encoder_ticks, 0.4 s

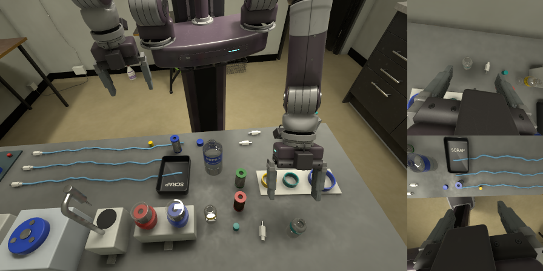R joints 19 -8 30 120 0 38 -20, 309 -276 304, 0 0 -100, 0 -100 0, 94. L joints -10 53 18 79 -22 -7 18, 638 78 146, 58 -15 -80, -24 -97 0, 94. Torso joints 805. Base. Camera 793 -141 596, -66 7 -75, 19 98 -7
2269,1953,2388,3418,2050,2481,1826,94,1936,2648,2256,2946,1798,1964,2258,94,805,0,0,2048

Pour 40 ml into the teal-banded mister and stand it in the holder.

2269,1953,2388,3418,2049,2481,1826,94,2020,2745,2299,2893,1707,1735,2218,94,805,0,0,2048
